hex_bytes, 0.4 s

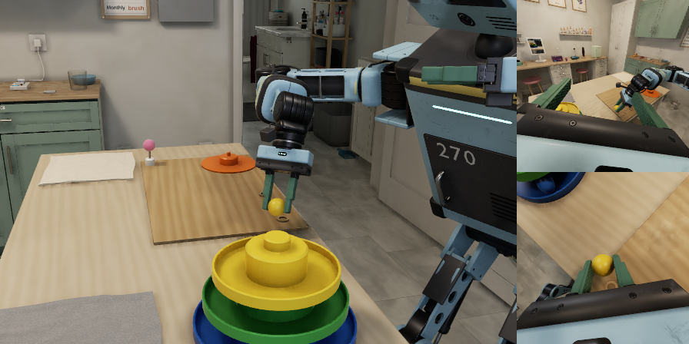R 46 429 1004, -16 89 -43, -94 0 35, 36. L 270 124 804, -93 7 37, 37 19 91, 110. Base. Camera 493, 1 33 94, 100 -2 0

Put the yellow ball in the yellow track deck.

C5169572881487C7D7CA6800800800800800800000800800800
